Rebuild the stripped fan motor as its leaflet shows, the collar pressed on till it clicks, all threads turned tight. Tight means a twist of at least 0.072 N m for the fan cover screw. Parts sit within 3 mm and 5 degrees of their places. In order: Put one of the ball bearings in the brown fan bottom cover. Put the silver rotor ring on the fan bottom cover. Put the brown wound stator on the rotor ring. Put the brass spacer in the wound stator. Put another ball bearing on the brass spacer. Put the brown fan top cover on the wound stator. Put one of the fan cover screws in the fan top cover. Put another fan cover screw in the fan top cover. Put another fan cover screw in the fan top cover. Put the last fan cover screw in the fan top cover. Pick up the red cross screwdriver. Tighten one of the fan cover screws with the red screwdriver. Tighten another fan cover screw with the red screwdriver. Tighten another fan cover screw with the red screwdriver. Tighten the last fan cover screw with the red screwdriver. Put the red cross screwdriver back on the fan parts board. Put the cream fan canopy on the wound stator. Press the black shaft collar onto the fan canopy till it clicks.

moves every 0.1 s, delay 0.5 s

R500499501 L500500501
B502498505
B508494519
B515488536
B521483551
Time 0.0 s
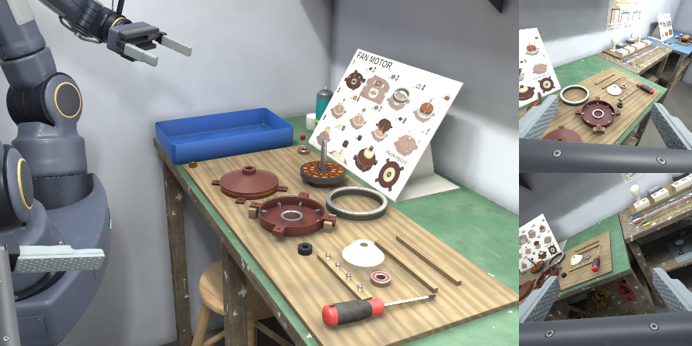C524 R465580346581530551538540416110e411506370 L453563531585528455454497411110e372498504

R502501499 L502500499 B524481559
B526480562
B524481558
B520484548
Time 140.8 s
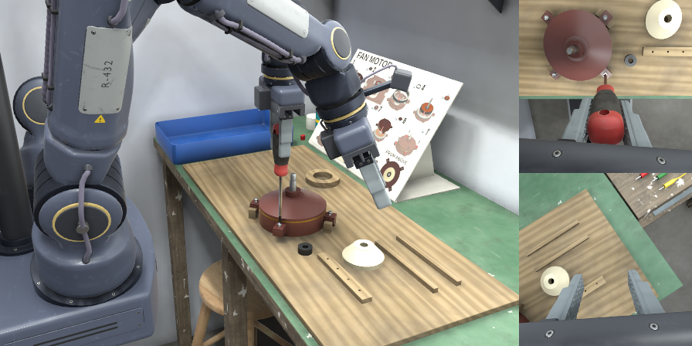C524 R541593428543590496491500400052e462502387 L506597481500600500542500409033e448521531

L498499500500445500500
L499502500500466500500
L499506500500491499500
L499505500500523500500
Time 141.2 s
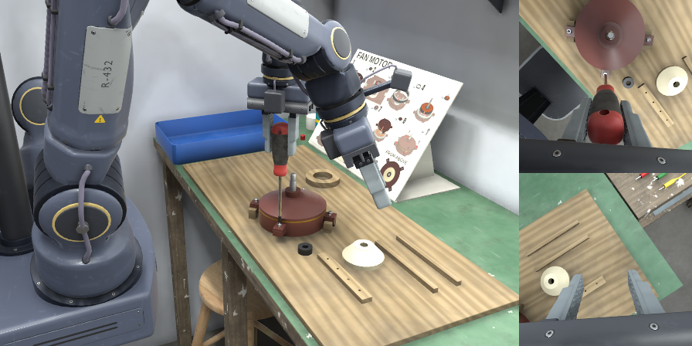C524 R541593428543590496491500400052e462502387 L506597481500600500597500476033e445516525

L498503501500547500500
L499502501500558500500
L499502501500560500500
L499502501500559500500
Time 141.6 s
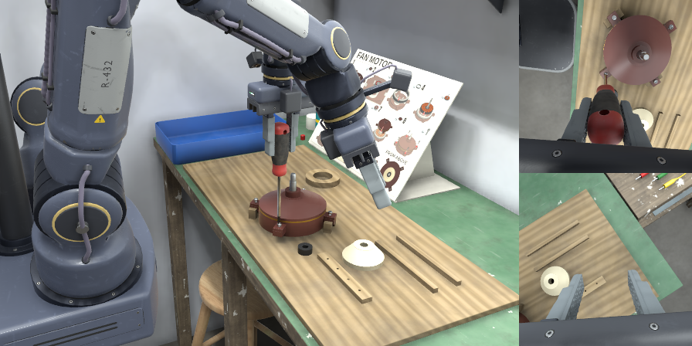C524 R541593428543590496491501400052e462502387 L506597481499600500588500548033e443513520

L499502501500560500500
L499502501500561500500
L499502501500561500500
L499502501500561500500
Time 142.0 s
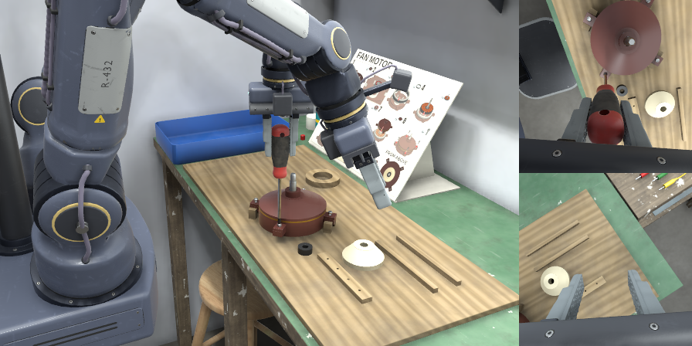C524 R541593428543590497491501400052e462502387 L506598481500600500600500493033e445516524

L499502501500561499500
L499502501500561499500e508517515
L500502501500560500500
L500502501500561500500
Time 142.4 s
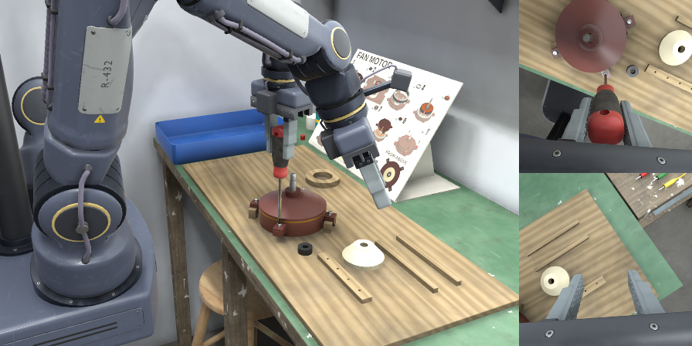C524 R541593428543590497491501400052e462502387 L506598481499600501558501419033e448520529

L500502501499560500500
L499502501499561499500
L499502500499561499500
L500502500500562500500
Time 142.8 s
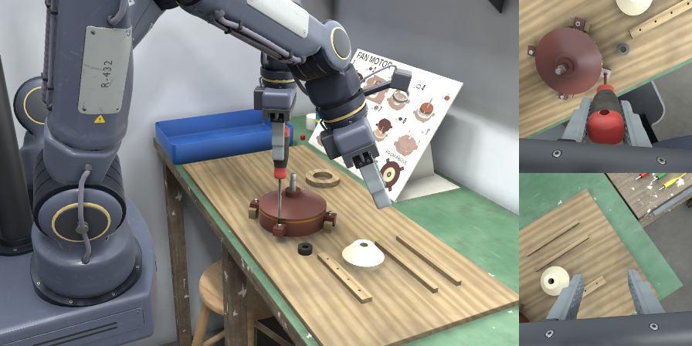C524 R541593428543590497491501400052e462503387 L506598481500600501473501404033e451526534

L500502500500561500500
L499502501499560500500
L499502501499560500500
L499502500500560500500
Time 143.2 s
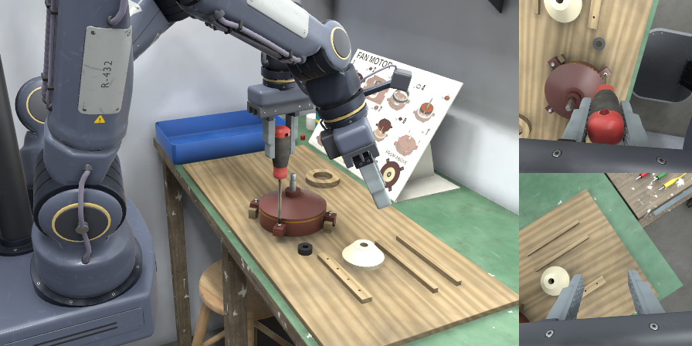C524 R541593428543590497491501400052e462503387 L506598481500600500408500460033e454532539

L499502500500556500500e508519505
L499502500499536500500
hold
hold
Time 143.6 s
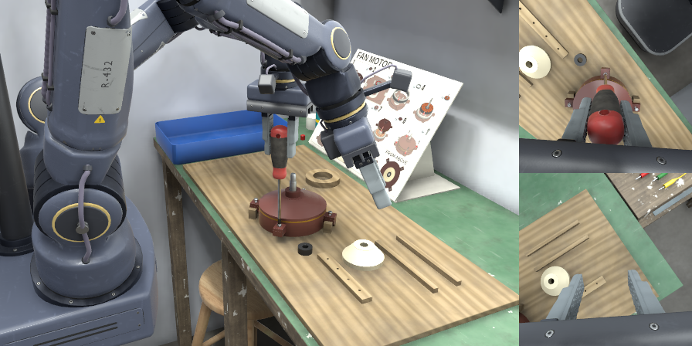C524 R541593428543590497491501400052e462503387 L506598481500600500412500548033e456538542

hold
L499499500
L499495500499497500500
L499495500499476500500
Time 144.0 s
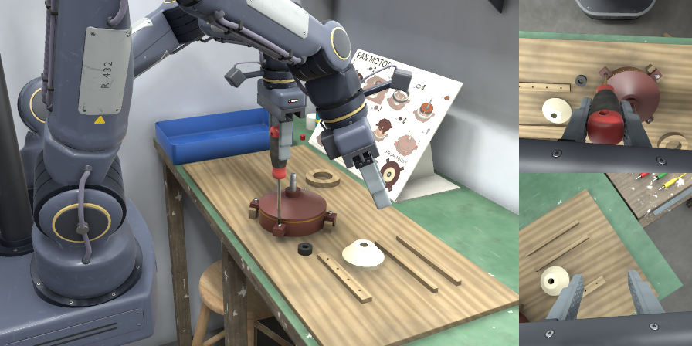C524 R541593428543590496491501400052e462503387 L506598481500600500468500595033e459544543

L499497500500453500500
L499499500500442500500
L499498500500441500500
L499499501500441500500
L499499500500440499500
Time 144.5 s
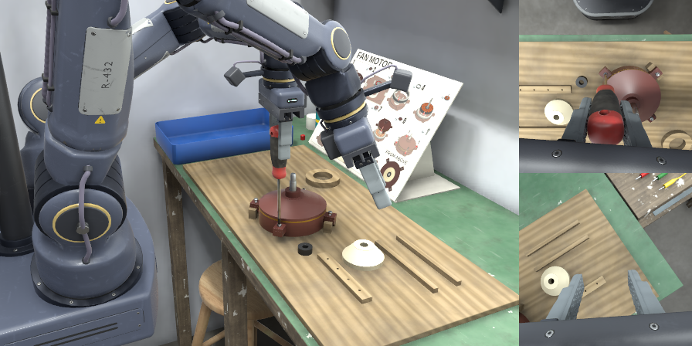C524 R541593428543590496491500400052e462503387 L506598481500600500468500595033e459544543

L499499500500439499500e494487495
L498499500500440499500
L499499500499441500500
L499499501499441500500
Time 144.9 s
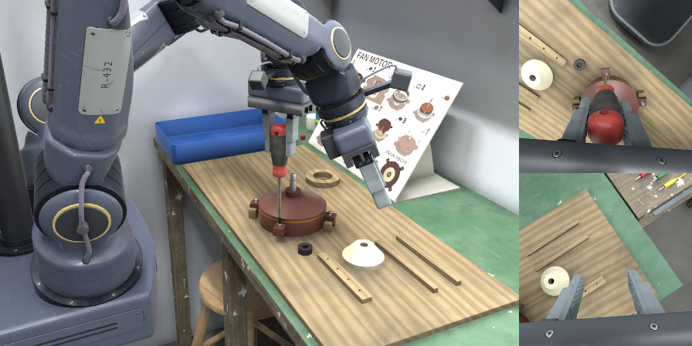C524 R541593428543590496491501400052e462503387 L506597481500600500411500545033e456538541

L499499500500441500500
L499499500500441500500
L499499500500440500500
L498498501500441499500
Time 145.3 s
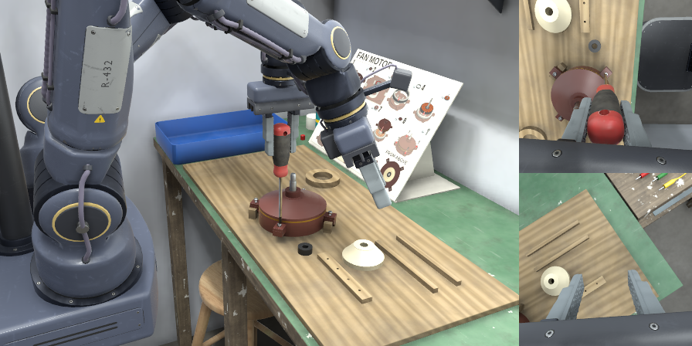C524 R541593428543590497491501400052e462502387 L506597481500600500409500458033e453531539

L498499500500440500500
L498499500500440500500
L499499500500440500500
L499499500500441500500
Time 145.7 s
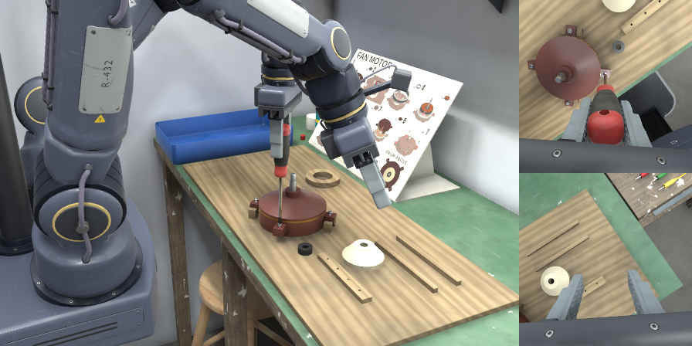C524 R541593428543590496491500400052e462502387 L506597481500600500477500403033e450525534

L499499500500440500500
L499499500500441500500
L499499500500440500500
L499499500500444500500
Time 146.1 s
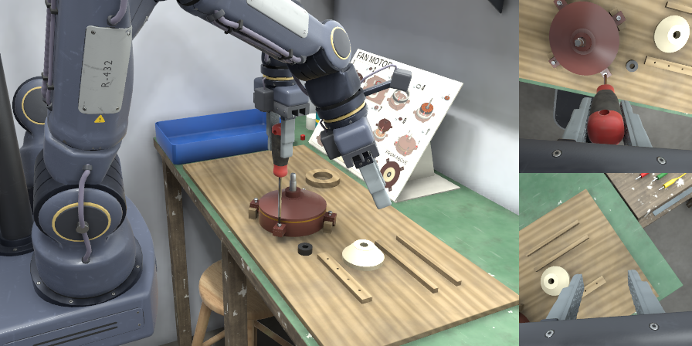C524 R541593428543590496491500400052e462502387 L506597481500600500562500421033e447520529

L498502500500466500500
L498506500500491500500
L499505501500523500500
L499503501500547500500
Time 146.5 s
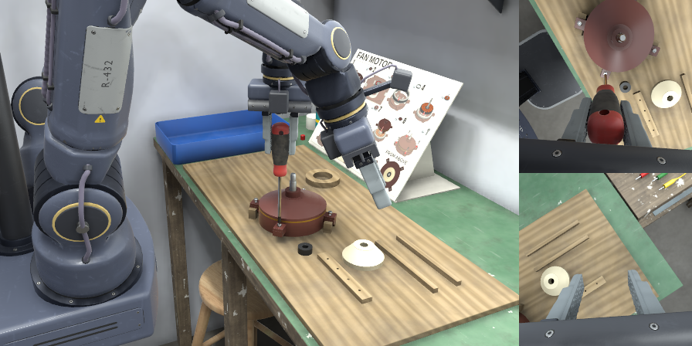C524 R541593428543590496491501400052e462502387 L506597481500600500600500498033e444515524

L499502501500558500500
L499503501500561500500
L499502501500562500500
L499502501500560500500
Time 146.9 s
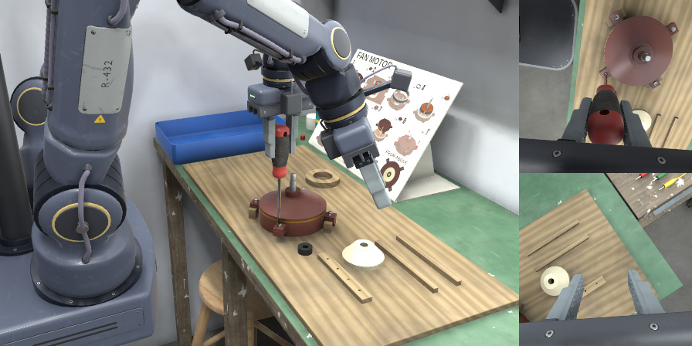C524 R541593428543590496491501400052e462502387 L506598481500600500588500548033e443513520

L499502501500560500500
L499502501500561500500e508516516
L499503501500561499500
L499503501500561499500
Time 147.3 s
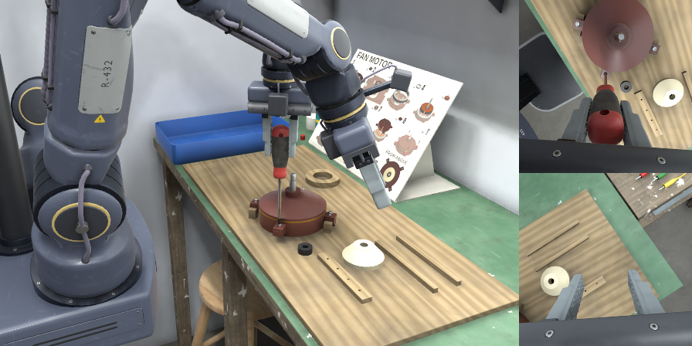C524 R541593428543590497491501400052e462502387 L506598481500600500596500472033e446517525

L500502501500561500500
L500502501500560500500
L500503501499561500500
L499503501499560499500
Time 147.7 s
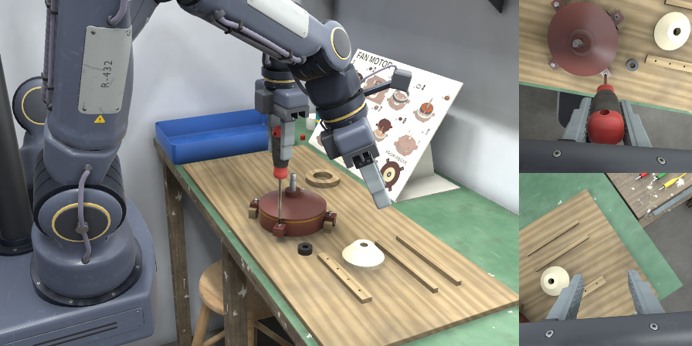C524 R541593428543590497491501400052e462503387 L506598481499600501539501408033e449522531

L499502500499560499500
L499502500500562500500
L500502500500561500500
L500502501499561500500
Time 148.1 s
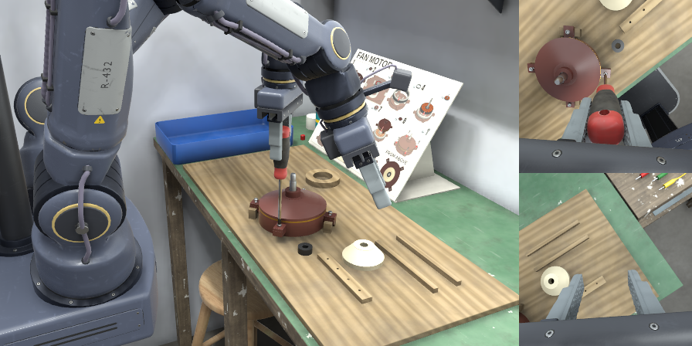C524 R541593428543590497491501400052e462503387 L506598481499600501452501412033e452528535

L499502501499560500500
L499502500499560500500e508520508
L499502500500560500500
L499502500500556500500
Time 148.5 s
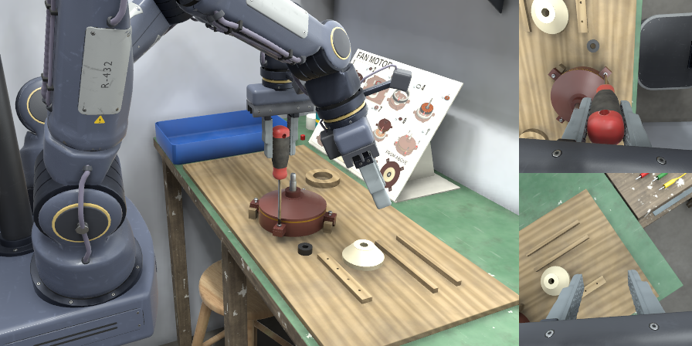C524 R541593428543590497491501400052e462503387 L506598481500600501402500482033e454533539

L499502500499536500500
L499502500499514500500
hold
hold
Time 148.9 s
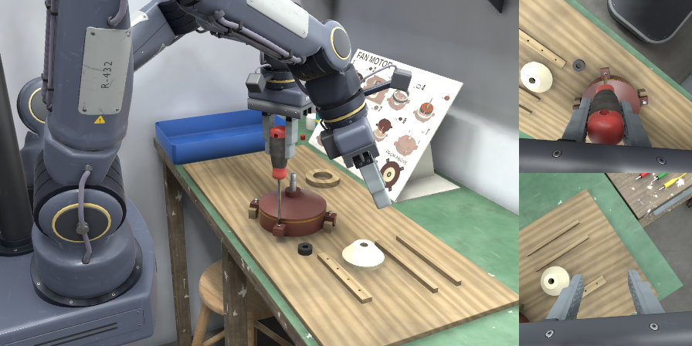C524 R541593428543590496491501400052e462503387 L506598481500600500425500566033e457540542

L499499500
L499495500500497500500
L499495500500476500500
L499497500499453500500
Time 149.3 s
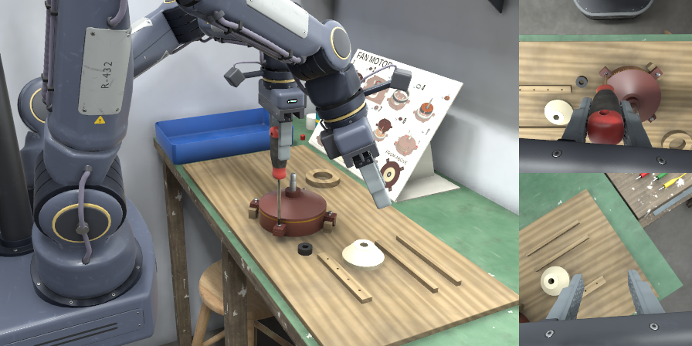C524 R541593428543590496491501400052e462503387 L506598481500600500469500595033e459544543

L499498500499443500500
L499499500500440500500e495487496
L499499500500440500500
L499499500500442499500
L498499501500440499500
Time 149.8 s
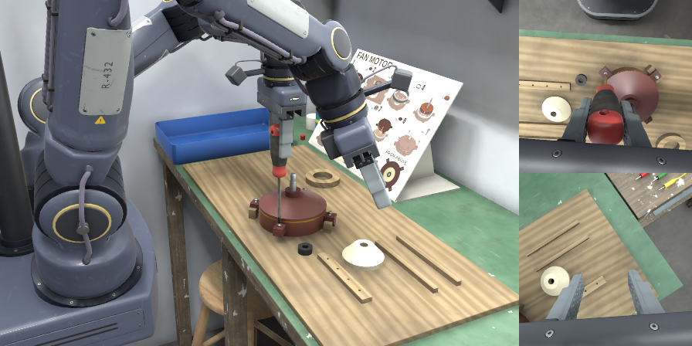C524 R541593428543590496491501400052e462503387 L506597481500600500455500589033e458542543

L498499500500441500500
L499499500499440500500
L499499500500441499500
L499499501500441500500e494489492
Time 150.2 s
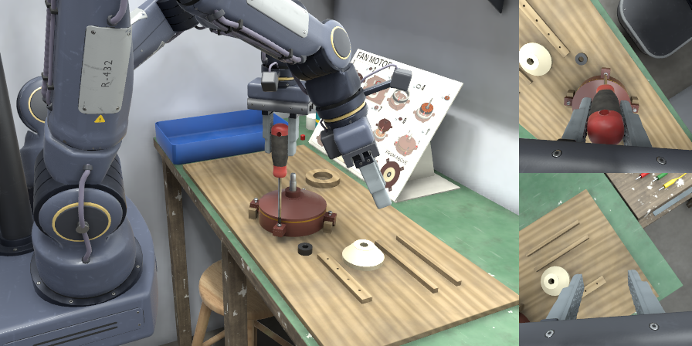C524 R541593428543590497491501400052e462502387 L506597481500600500403500524033e456536541

L499498500500440500500
L499499500500441500500
L499499500500441499500
L498499501500442500500
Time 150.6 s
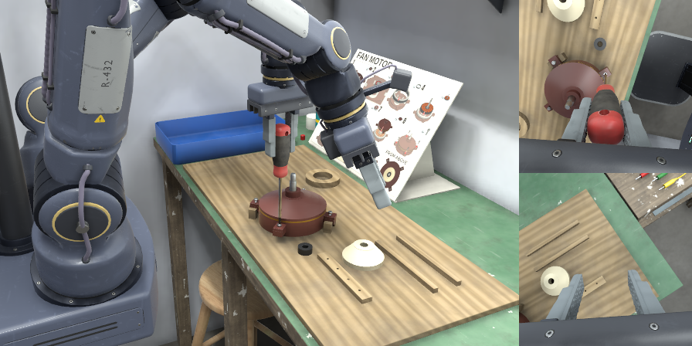C524 R541593428543590496491501400052e462502387 L506597481500600500422500438033e452529537

L498499500500441500500
L499499500500440500500
L499499500500440500500
L499499500500440500500
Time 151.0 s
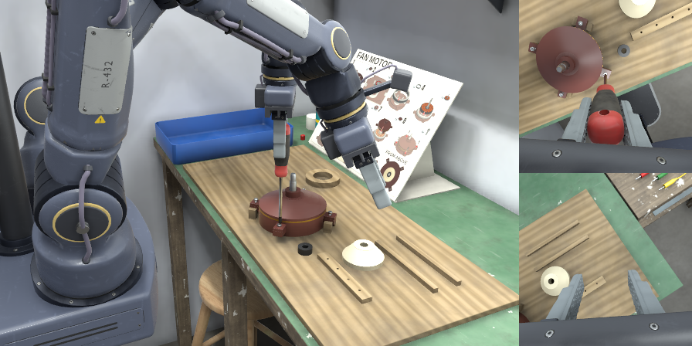C524 R541593428543590496491500400052e462503387 L506597481500600500500500400033e449524533

L499499500500440500500
L498499500500439500500
L498499500500445500500
L499502501500465500500
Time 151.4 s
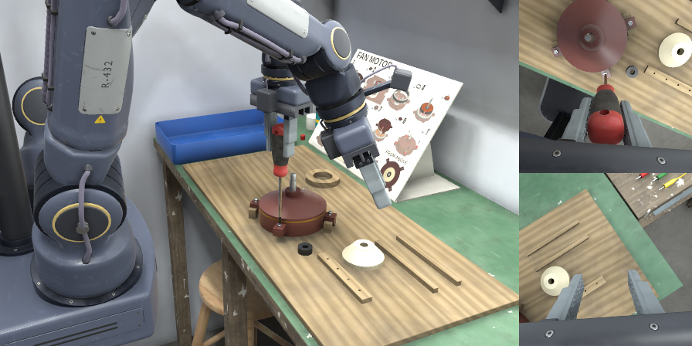C524 R541593428543590496491501400052e462503387 L506597481500600500577500436033e446519528

L499506500500491500500
L499505500500522500500
L498503501500545500500
L498502501500556500500
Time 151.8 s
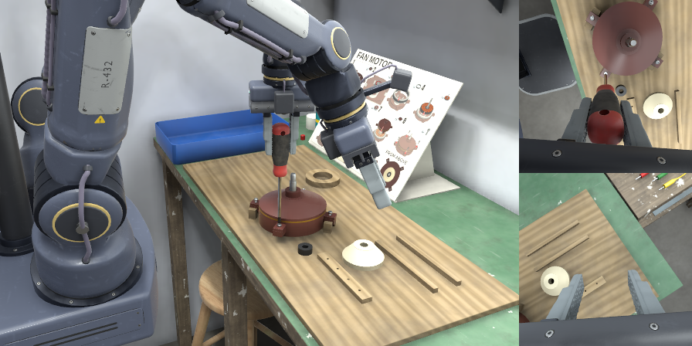C524 R541593428543590496491501400052e462503387 L506597481499600500598501520033e444515522

L499502501500557500500
L499502501500557500500
L499502501500558500500
L499502501500558500500
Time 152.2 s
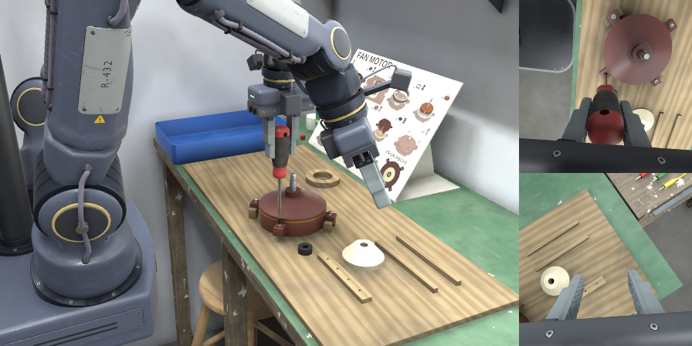C524 R541593428543590497491501400052e462503387 L506598481500600500593500537033e444514521

L499502501500557500500
L499502501500557500500
L499502501500557499500e508515514
L499502501500558499500
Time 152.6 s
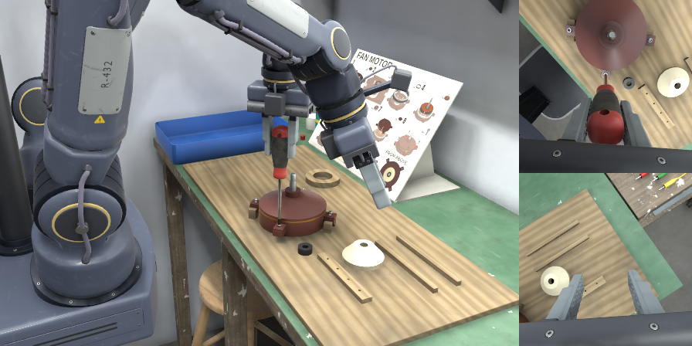C524 R541593428543590497491501400052e462503387 L506598481500600500590501456033e446518526

L500502501500557500500
L500503501500558500500
L500503501500554499500
L499503501499535499500
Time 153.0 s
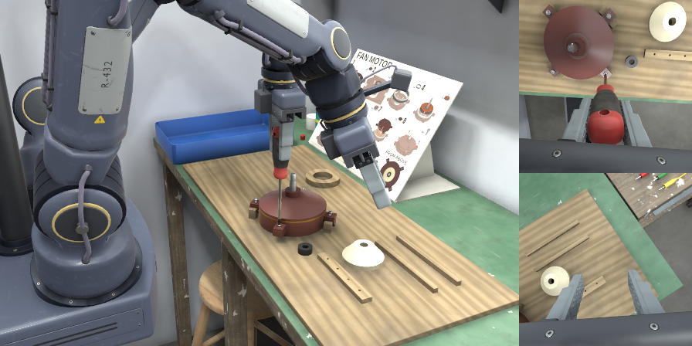C524 R541593428543590497491501400052e462503387 L506598481499600501527501404033e449522531

L500503500499514499500
hold
hold
L499497500
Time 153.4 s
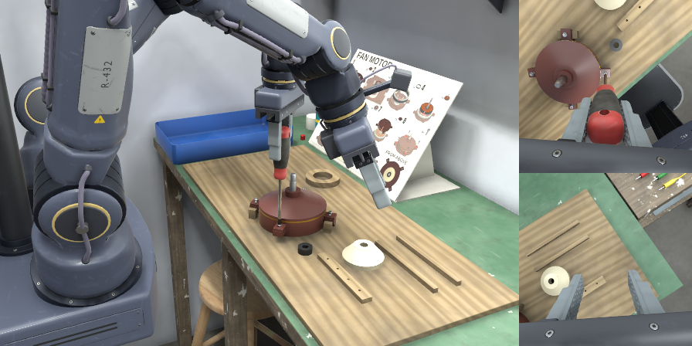C524 R541593428543590497491501400052e462503387 L506598481499600501447500415033e452528536

L498491501500498499500
L497487503500481499500
L496486505500462500500
L495491509500453500500
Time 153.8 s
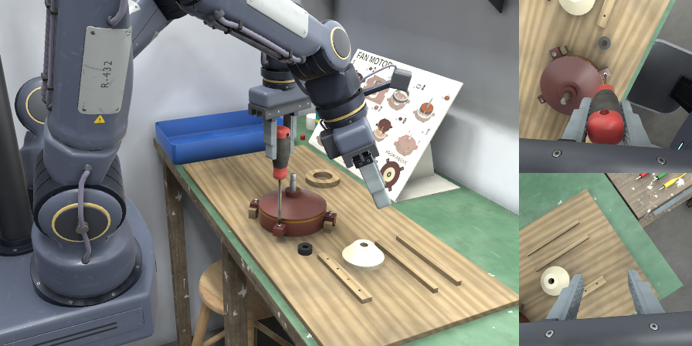C524 R541593428543590496491501400052e462503387 L506598481500600500424500435033e453530537

L494492513500450500500
L492493516500451500500
L491493518500451500500
L490494520500452500500
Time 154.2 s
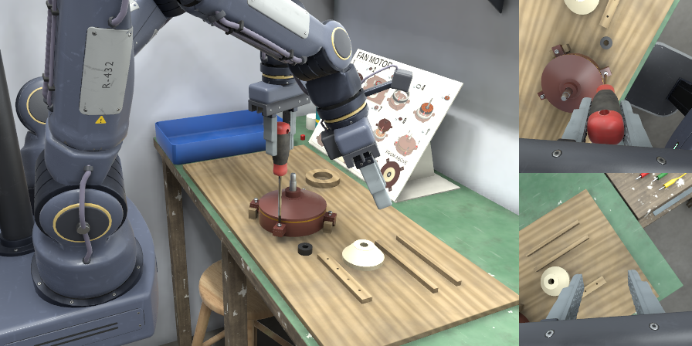C524 R541593428543590496491501400052e462503387 L506596482500600500432501427033e451528537

L490493522500451500500
L490494522500451500500
L490495522500451500500
L490495521501451500500
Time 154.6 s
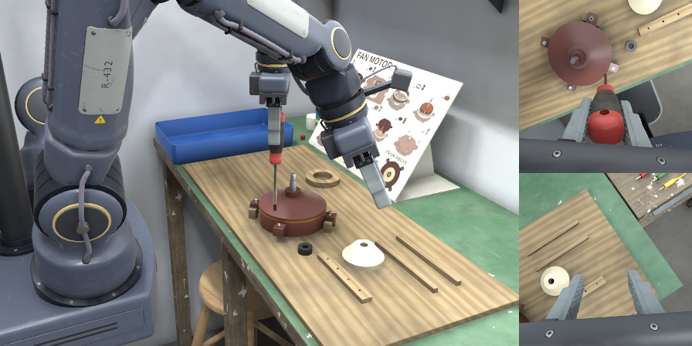C524 R541593428543590497491501400052e462503387 L503592487500600500499500400033e444521537

L491496519501451500500
L492497516500451500500
L493499513500452500500e489494499
L495502510500452500500
